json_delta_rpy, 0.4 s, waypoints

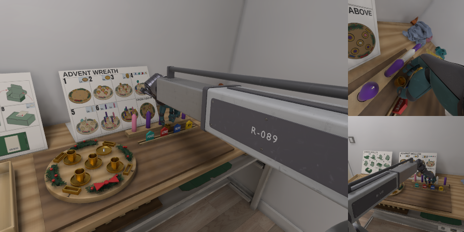R 814 -180 68, 0 0 -100, 29 -96 0, 43, tips 15 18 122, 24 76 123, 6 76 122, -9 31 78, -18 32 70. Base. Camera 126 280 493, 73 -53 -43, -54 -84 10

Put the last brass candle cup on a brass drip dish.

{"arm": {"position": {"x": -0.6, "y": -0.2, "z": -6.9}, "grip": 0.41, "thumb": {"thumb_x": 0.0, "thumb_y": 4.0, "thumb_z": 0.0}, "index": {"index_x": 0.0, "index_y": -4.0, "index_z": 0.0}, "middle": {"middle_x": 0.0, "middle_y": -3.0, "middle_z": 1.0}, "ring": {"ring_x": 0.0, "ring_y": -0.1, "ring_z": -0.5}, "little": {"little_x": 0.1, "little_y": 0.2, "little_z": 0.6}}, "base": {"forward": -0.1, "left": -0.1, "turn_left": 0.0}}
